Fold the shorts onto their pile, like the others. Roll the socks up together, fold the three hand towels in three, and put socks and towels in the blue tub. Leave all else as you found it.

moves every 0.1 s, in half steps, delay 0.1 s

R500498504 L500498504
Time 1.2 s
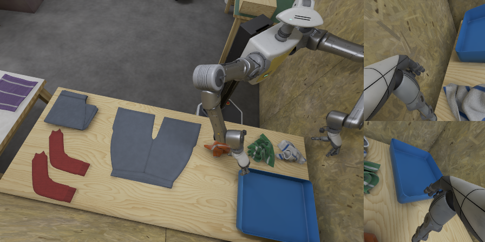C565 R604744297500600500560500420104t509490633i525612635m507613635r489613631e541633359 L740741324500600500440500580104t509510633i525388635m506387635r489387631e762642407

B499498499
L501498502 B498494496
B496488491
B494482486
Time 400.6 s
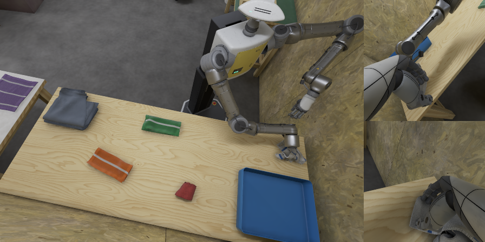C565 R711783341500600500593499536046t514520634i525582635m507581635r489582631e604725352 L706737381500600500548500588035t514475634i525424635m506424635r489423631e754645473

hold
hold
hold
R496504502m500502501
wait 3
Rt500503500i500498500m500499501r500497500
Rt501505500i500496500m500496500r500495500
Ri500496500r500495500
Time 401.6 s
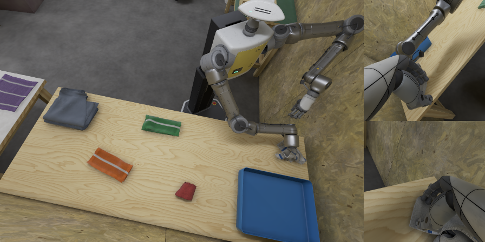C565 R711783341501600500593499536045t514520634i525581635m506581635r489582631e604725352 L706737381500600500548500588035t514475634i525424635m506424635r489423631e754645473

R496504500t501504500i500496500m500496500r500495500
R496504500t501503500i500496500m500496500r500495500
Rt501503500i500496500m500496501r500495500
R496504500t501503500i500496500r500495500
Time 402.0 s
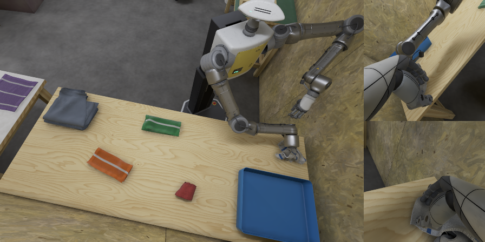C565 R712783341501600500593499536035t514525634i525576635m506577634r489576631e604725352 L706737381500600500548500588035t514475634i525424635m506424635r489423631e754645473

Rt501504500i500496500m500497501r500495500
Ri500496500m500496501r500494500
Rt501504500i500495500r500494500
Rt501504500i500495500m500497501r500494500
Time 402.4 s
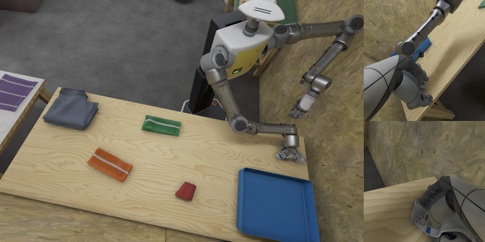C565 R712783341501600500593499536027t515529634i525572635m506572634r489570632e604725352 L706737381500600500548500588035t514475634i525424635m506424635r489423631e754645473

Ri500495500m500496501r500494500
Rt501504500i500495500r500494499
Ri500495500m500497501r500493499
R496506500t501504500i500495500m500497501r500494499
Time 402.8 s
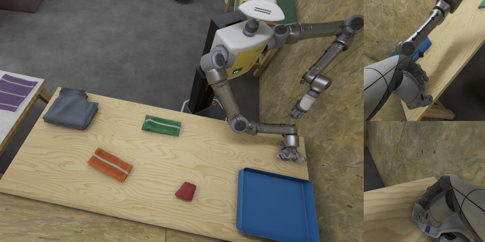C565 R712783341501600500593499536017t516532634i525566636m506566635r489564632e604725352 L706737381500600500548500588035t514475634i525424635m506424635r489423631e754645473

Rt501504500i500494500m500497501r500495500
R496504500t501505500i500494500m500497501r500495500
Rt501506500i499493499m500497501r500495500
Rt501505500i499493499m500497501r500494500
